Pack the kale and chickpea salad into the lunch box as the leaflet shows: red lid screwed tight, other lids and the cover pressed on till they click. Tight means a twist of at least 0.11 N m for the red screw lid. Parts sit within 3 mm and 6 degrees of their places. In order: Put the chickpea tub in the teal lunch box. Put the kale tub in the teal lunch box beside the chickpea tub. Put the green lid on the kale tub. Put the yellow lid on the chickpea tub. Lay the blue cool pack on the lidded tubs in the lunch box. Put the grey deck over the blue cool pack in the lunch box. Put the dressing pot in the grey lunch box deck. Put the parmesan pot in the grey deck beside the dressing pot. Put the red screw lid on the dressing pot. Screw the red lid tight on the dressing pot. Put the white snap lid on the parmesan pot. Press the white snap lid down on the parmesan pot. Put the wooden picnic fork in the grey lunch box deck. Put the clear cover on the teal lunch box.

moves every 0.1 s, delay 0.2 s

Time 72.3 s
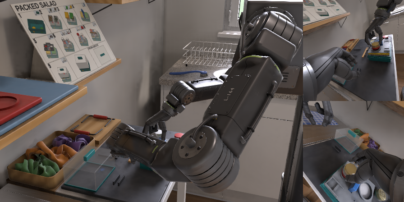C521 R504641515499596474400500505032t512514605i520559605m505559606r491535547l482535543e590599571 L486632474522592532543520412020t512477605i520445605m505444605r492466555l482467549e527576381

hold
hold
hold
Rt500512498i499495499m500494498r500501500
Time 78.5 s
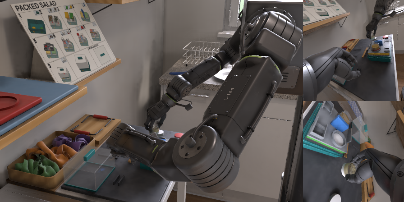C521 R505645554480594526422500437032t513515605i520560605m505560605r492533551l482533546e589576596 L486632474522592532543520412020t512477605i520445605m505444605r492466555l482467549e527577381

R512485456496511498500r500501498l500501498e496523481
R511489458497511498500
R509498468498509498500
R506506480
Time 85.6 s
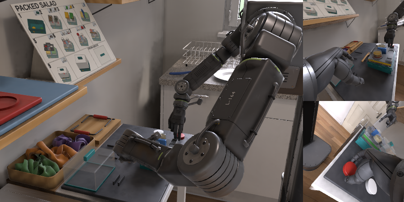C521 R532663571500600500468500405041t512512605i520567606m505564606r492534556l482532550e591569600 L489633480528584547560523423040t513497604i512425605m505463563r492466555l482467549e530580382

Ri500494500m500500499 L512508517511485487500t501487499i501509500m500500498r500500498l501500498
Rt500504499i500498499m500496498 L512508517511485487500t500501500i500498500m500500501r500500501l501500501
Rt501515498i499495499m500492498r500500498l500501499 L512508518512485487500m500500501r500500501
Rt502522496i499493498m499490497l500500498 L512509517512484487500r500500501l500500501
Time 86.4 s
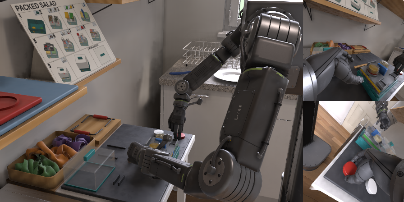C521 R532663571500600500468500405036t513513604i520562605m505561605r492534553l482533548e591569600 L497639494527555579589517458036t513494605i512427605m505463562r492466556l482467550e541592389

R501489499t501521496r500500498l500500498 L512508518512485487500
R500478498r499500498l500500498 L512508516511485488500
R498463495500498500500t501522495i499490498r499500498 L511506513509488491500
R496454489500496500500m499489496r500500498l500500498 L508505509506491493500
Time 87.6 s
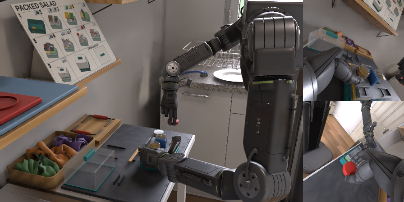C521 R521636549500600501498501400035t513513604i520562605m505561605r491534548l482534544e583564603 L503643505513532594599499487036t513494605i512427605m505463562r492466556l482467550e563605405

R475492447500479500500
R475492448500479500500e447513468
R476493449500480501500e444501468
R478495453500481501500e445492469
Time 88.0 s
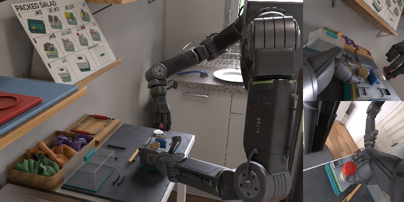C521 R513634531500600500524500403035t513513604i520562605m505561605r491535547l482535543e566572594 L503643505512532594599499487036t513494605i512427605m505463562r492466556l482467550e563605405

R485502465500486501500e459493474
R491508479500492500500
R497508491
R500504497500499501500
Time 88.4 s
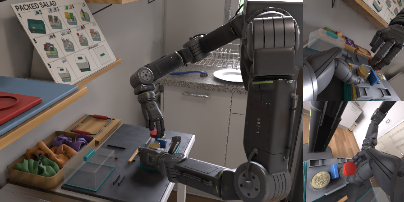C521 R505633515500600500544500410035t513513604i520562605m505561605r491535547l482535543e548572582 L502643505513532594599499487036t513494605i512427605m505463562r492466556l482467550e564605405

hold
hold
hold
hold
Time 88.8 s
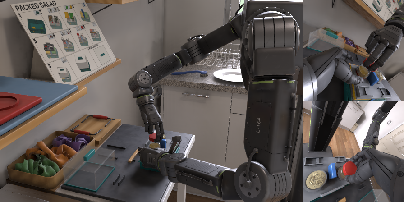C521 R505635514500600500545500411035t513513604i520562605m505561605r491535547l482535543e546572580 L503643505513532594599499487036t513494605i512427605m505463562r492466556l482467550e564605405

hold
hold
Rt500522495r500501500 L501500499
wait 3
R500505500499499500500 L503502509501499500500
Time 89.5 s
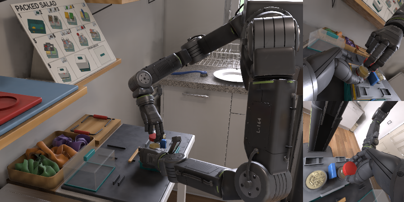C521 R505635514499600500545500411035t512513604i520562605m505561605r492536547l482535543e546572580 L503643505513532594599499487036t513494605i512427605m505463562r492466556l482467550e564605406

R500510501497499500500 L505505518
R501513501 L506507523501499500500
R501511501 L505506522
R501507499 L503504514
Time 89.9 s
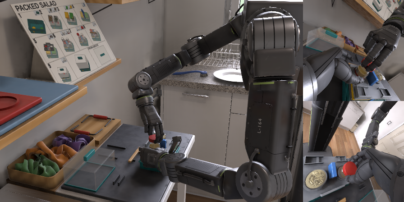C521 R505637514500600499546499411035t512513604i520562605m505561605r492536547l482535543e546573579 L503644507512531594599499488036t513494605i512427605m505463562r492466556l482467550e566606409

L502502506
hold
hold
hold
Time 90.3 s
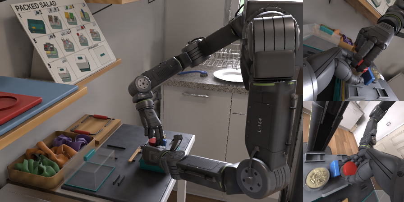C521 R505640514500600497546498411035t512513604i520562605m505561605r492536547l482535543e546575578 L504645513512531594599500488036t513494605i512427605m505463562r492466556l482467550e567608416

R502499500501501500500 Lt500498500i500502500
R502499500502502500500 Lt500496500i500505500
R502500500502503500500 Lt500496500
R501500500501503499500 Lt500496500i500505500
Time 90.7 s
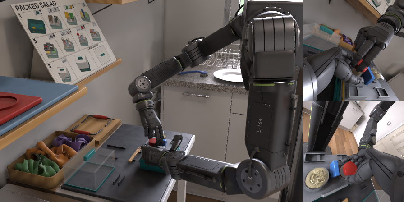C521 R505640514500600498546498411035t511513604i520562605m505561605r492536547l482535543e546575578 L504646513511531594599499488036t513494605i512428605m505463562r492466556l482467550e567608416

R501500499500503499500 Lt500497500i500505500
R501499499500503500500t503521495i498489498m501488496 Lt500497500i500505500
R501499500500504500500 Lt500496500i500505500
R501499500500507500500 Lt500496500i500505500
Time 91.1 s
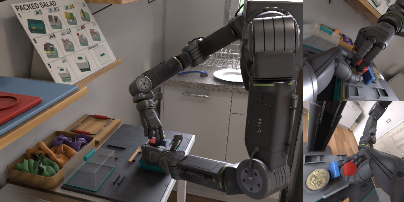C521 R505640514500600499543499409035t511514604i520562605m505561605r492536547l482535543e547575579 L504646513511531594599499488028t513489605i512434605m505463562r492466556l482467550e567608416

R501500499500522500500 Lt500501500i500505500
R501500499500539500500 Lt500501500i500506500
R500500500500550500500 Lt500492499i501507499r500500499
R500500501500555500500 Lt501482497i502513496m500500497r500500497l500500498
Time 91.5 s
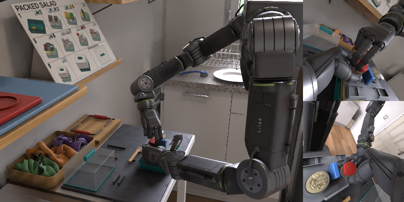C521 R505640514500600500532500405036t512513604i520562605m506561605r492536547l482535543e549575581 L504646513512531594599499488024t513488605i512439606m505463562r492466556l482467550e567608416

R501500500500556501500 Lt502476494i503519493
R501500499500555501500 Lt502478495i503520494
R501500499500555501500 Lt502478495i503521494m500500497r500500498l501500498
R500500499500555501500 Lr500500498
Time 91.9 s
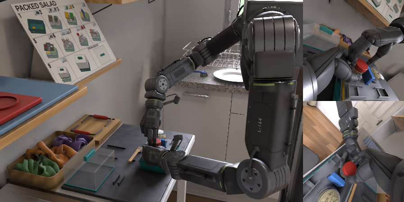C521 R504640514501600501469501405035t512513604i520562605m506561605r492536547l482535543e559576587 L504646513512531594599499488021t513486604i513440605m505463560r492466553l482467548e567608416

R500500500500556501500 Lm500500497r500500498l501500498
R500500500500557501500
R500500500500557501500t504522496i499490498m499489497 Lm500500497r500500498l500500498
R500500500501554501500
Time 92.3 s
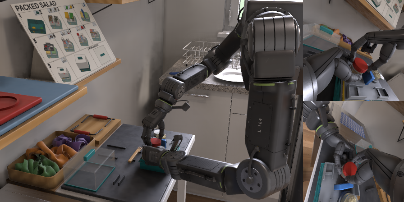C521 R504640514501600500417501445035t511513604i519561605m506561605r492536547l482535543e571586584 L504646513512531594599499488021t513486605i514441605m505463557r492466551l483467546e567608415

R501500500501538501500
Lm500499498r500499498l500499499
Rt504523495i499491498
hold
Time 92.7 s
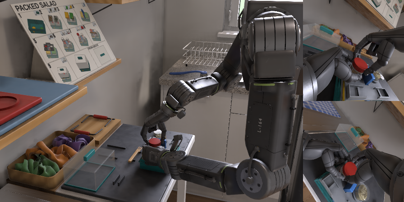C521 R504640515501600499400501504036t512512604i520561605m505560605r492536547l482535543e578598571 L504646513512531594599499488021t513486604i514441605m505463554r492466549l482467544e567608415

hold
Rt502512498i499495499m500495498
R501499499500499500500t499500500i500499500m500499500 Lt503478494r499499499l500499499
R502499499t500499500i500501500m500501500
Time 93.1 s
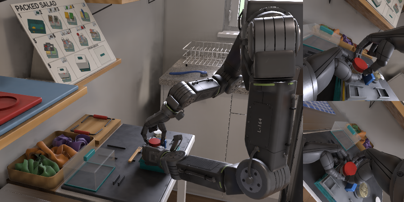C521 R504640515500600499400500510035t512512604i520561605m505560605r492536547l482535543e579599569 L504646513512531594599499488021t513485604i514441605m505462553r492466548l482466544e567608415

R502499499500494500500t500499500i500502500m500502500e497496507
R502499499500476500500t500499500i500502500m500502500
R501498499500455500500t500497500i500502500m500502500
R501498500500441500500t500495500i500507500m500508500r500500502l500500502
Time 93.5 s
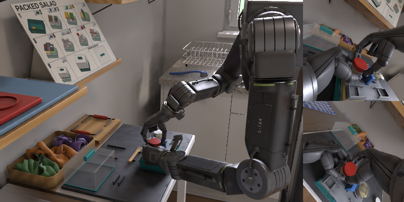C521 R504640515500600499400500507040t512511604i520564605m505562605r492536547l482535543e578598570 L504646513512531594599499488021t514485604i514441605m505462553r491465547l482465543e567608416

R501499500499435500500t500498500m500509500r500499503l500499503
R501499501499434500500i500504500r500498506l500498505
R500498502498435500500t501501500m500503500
R499497502498436500500m501502500r500500503l500500503
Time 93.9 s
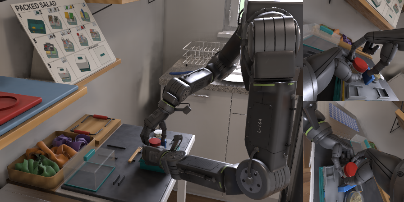C521 R505640514501600501416501446049t512507604i520570605m505569605r492535549l482534544e572587583 L504646513511531594599499488021t514485604i514440605m505462553r491465547l482465543e567608415

R498497501498436500500r500500502l501500501
R499497500498435500500m500499500r500500502l501500501
R500498499499434499500l501500501
R501498498499433499500l500500501e453491466
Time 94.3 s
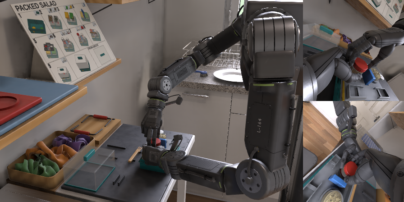C521 R505640515500600501479501402049t513509604i520570605m506572605r492534554l482533549e557574588 L504646513511531594599499488021t514485604i514440606m505462553r491465547l482465543e567608415

R501499498499437499500e450481465
R500498499499456499500
R500499500500478499500i501501500
hold
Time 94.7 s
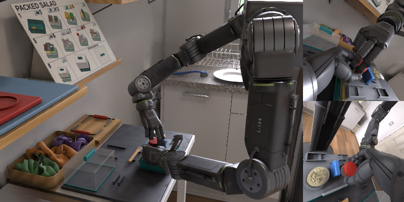C521 R505640515500600500556500417049t513508604i519570605m505571605r492534555l482533550e542571577 L504646513511531594599499488021t514485604i514440606m505462553r491465547l482465543e567608416

R502499500
hold
Rt500503500i500497500m500497500
R501500499500501501500t500505500i500495500m500495500e497495501
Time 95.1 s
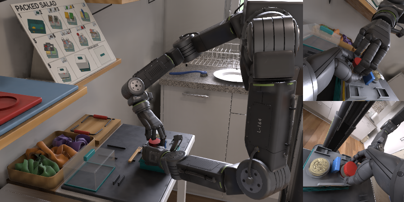C521 R505640515501600499571499430050t513508604i520570605m505571605r492534555l482533550e537569574 L504646513511531594599499488021t514485604i514440606m505462553r491465547l482465543e568608416

R501500498500502501500t500505500i500495500m500495500e496493501 Lt503478495r500499500
R502500499500503500500t499505500i500495500m500495500e496493501
R502499499500503500500t499504500i500495500m500495500e497495501
R502499500500504500500t500499500i500495500m500495500
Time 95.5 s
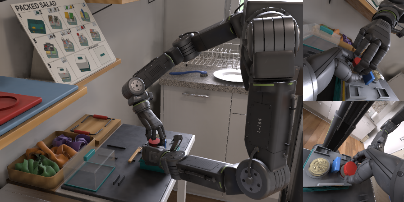C521 R505640514500600500570500429041t513512604i520566605m505567605r492534555l482533550e537567574 L504646513511531594599499488021t514485604i514440606m505462553r491465547l482465543e567608416

R501499499500509500500t501505500i500499500m500499500
R500500499500527500500t502514498i499496499m500496499r500500498l500500499
R500500499500546500500t502523495i499492498m500493497l501500498
R500500500500559500500t502522495i499491498m500491497r500500497
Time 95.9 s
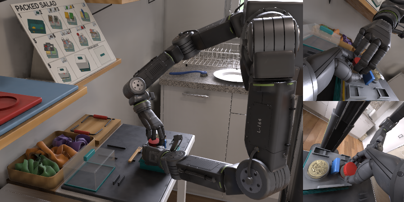C521 R505640514500600500566500425039t512511605i520563606m505563605r492534555l482533550e537566575 L504646513512531594599499488021t515485604i514440606m505462553r491464547l482465543e567608415

R501500501500563500500t502522495i499489498m500489497l501501498
R501500500500563501500r500500498l501500498
R501500499499562501500r500500498l500500498e533509518
R501500498499561501500r500500498l500500498
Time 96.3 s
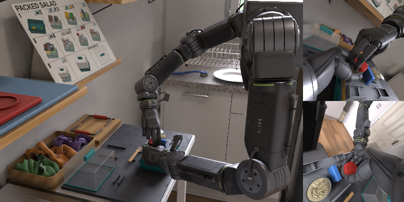C521 R505640514501600501509501400036t513515604i520563605m505564605r492534552l483533548e547566585 L504646513512531594599499488021t515485604i514440606m505462553r491464547l482465543e567608415

R500500498499562501500 Lt502479495i502522492
R499499499499564501500r500500498l500500498
R499499500500564502500
R499499501500553502500
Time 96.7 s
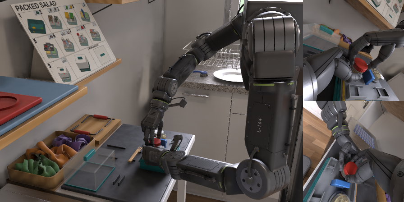C521 R505640514502600501438502421036t512514604i520563605m506563605r492534550l482533545e559572590 L504646513512531594599499488021t515485604i514440606m505462553r491464547l482465543e567608415

R499499501500539502500r500501499l500501499
R499499500501528502500
R500500500501523501500
R500500500501522501500
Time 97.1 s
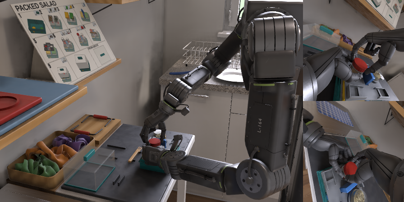C521 R504640515501600499403501476036t513514604i520563605m506563605r492534549l482533544e569586583 L504646513512531594599500488021t515485604i514440605m505462553r491464547l482465543e567608415

R501499500501521501500r500501499l500501499
R501499500501515501500
hold
hold
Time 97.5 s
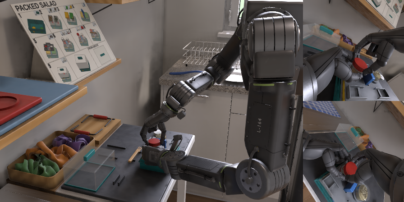C521 R504640515500600499400500503036t513514604i520562605m506563605r492535548l482535543e571592577 L504646513512531594599499488021t515485604i514440605m505462553r491464547l482465543e567608416

hold
Rt502518497i499492499m499492498
R502499499500499500500t501507499i499497499m500497499 Lt500479495i502522493
R502499499500498500500t500499500i500501500m500501500
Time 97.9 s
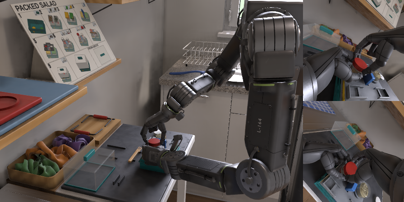C521 R504640515500600500400500510036t513514604i520562605m505563605r492536547l482535542e571593575 L504646513512531594599499488021t515485604i514440605m505462553r491464547l482465543e567608416

R502499499500495500500t500499500i500501500e497495506
R501499499500478500500t500498500i500501500m500502500e494484518
R500498499500460500500t500498500i500502500m500502500
R501498500500447500500t500495500i500505500m500505500r500500501l500500501
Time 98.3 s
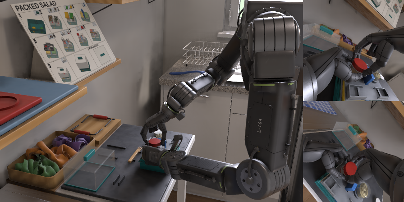C521 R505640515500600500400500505040t513512605i521564605m505565605r492536547l482535542e571593576 L504646513512531594599500488021t515485604i513440605m505462553r491464547l482465543e567608415

R501499501499443500500i500506500r500500503l500499503
R501499501499441500500t500497500r500499503l501497503
R501498500498441500500t500499500m500502500r500499505l500499503
R500498500498442500500
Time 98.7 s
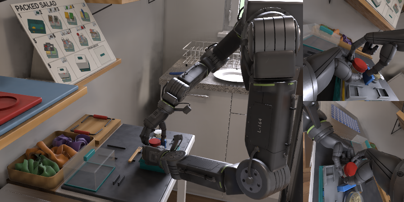C521 R505640514501600501417501445049t513508605i520570605m505569605r492535549l482534544e567582586 L504646513511531594599500488021t515485604i513440605m505462553r491464547l482465543e567608415

R499498501499443500500t500501500r500499504l500500502
R498498502499443500500
R499498500499441500500t499499500 Lt499478495
R500498499499440499500r500500501l500500503
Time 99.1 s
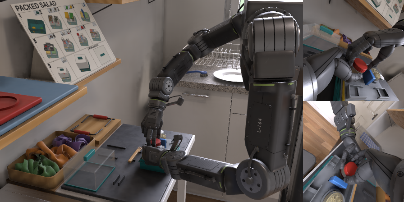C521 R505640515500600501473501404049t513509605i520571605m505571605r492534554l482533547e553567590 L504646513511531594599500488021t515485604i513441605m505462553r491464547l482465543e567608415

R501498498499440499500
R501498498499441499500e465500464
R501499498499444499500e463491463
R501500499500461499500
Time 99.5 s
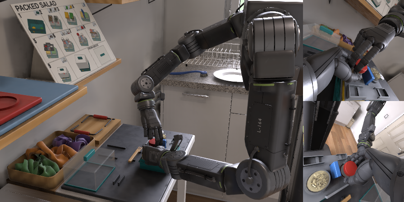C521 R505640515499600500544501410050t513508605i520571605m505571605r492534555l482533550e543566582 L504646513511531594599500488021t513486605i513441605m505462553r491464547l482465543e567608415

hold
hold
R502499500
R502499500500499500500i499500500
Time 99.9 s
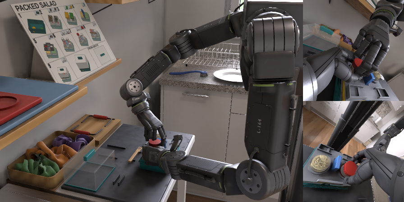C521 R504640514500600499577499437050t513508605i520570605m505571605r492534555l482533550e533564572 L504646513511531594599500488022t513486605i513441605m505462553r491464547l482465543e567608415

hold
hold
R501500499500501500500t500502500i500497500m500497500e498496499
R502500499500502500500t500505500i500495500m500495500e497494500 Le500500502
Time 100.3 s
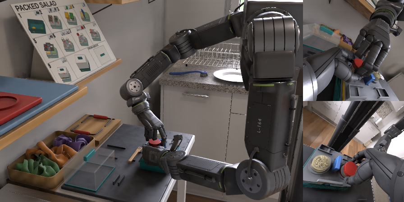C521 R505640515500600499578499438050t513508605i519571605m505571605r492534555l482533550e533564572 L504646513511531594599500488021t513486605i513441605m505462553r491464547l482465543e567608415

R502500499500503500500m500495500
R501500499500503500500t500504500i500495500m500495500
R501500499500505500500t500504500i500495500m500495500
R501499500500509500500t500499500i500495500m500495500
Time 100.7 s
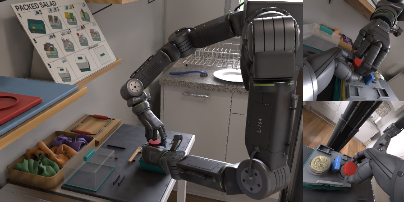C521 R505640514500600499577499436041t513512605i519566605m505566605r492534555l482533550e532563572 L504646513511531594599499488021t513486605i513441605m505462553r491464547l482465543e567608416

R501499500501525500500t500503500i500499500m500499500
R500500500501541500500t501512498i500496499m500496498r500500499l501500498
R500500500500552500500t502521496i499492498m500493497r500500497e526497532 L501500500
R500500500500556501500t502522495i499490498m500491497
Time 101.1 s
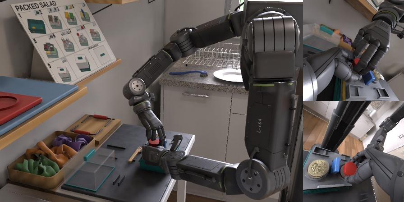C521 R505640514500600500563500422039t512512605i520564606m505563605r492534555l482533550e534563574 L504646513512531594599499488021t513486605i513441605m505462553r491464547l482465543e567608416

R500499500500557501500t502522495i499488498m500489497l500500498
R500499500500556501500r500500498
R501499499499555500500t503521495r500500498l500500498e526504519
R501499498498554500500r499500498l500500498
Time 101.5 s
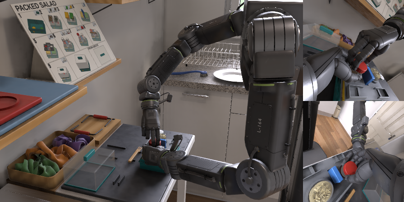C521 R505640515500600502500502400036t512515604i520563605m506563605r492534552l482533548e543561585 L504646513512531594599500488021t513486605i513441605m505462553r491464547l482465543e567608415

R501499498498555501500
R500499499499556502500m499490498r500500498l500501498
R499499500500548502500
R499499501500536502500
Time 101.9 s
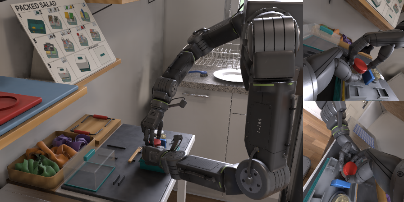C521 R505640514502600500438501421036t511514604i520562605m506562605r492533550l482533545e553566591 L504646513512531594599499488022t513486605i513441605m505462553r491464547l482465543e567608415

R499499500500526502500t505522495r500501499l500501498
R499499500501521501500 Lt502477495
R500499499501520501500
R500499499501520501500
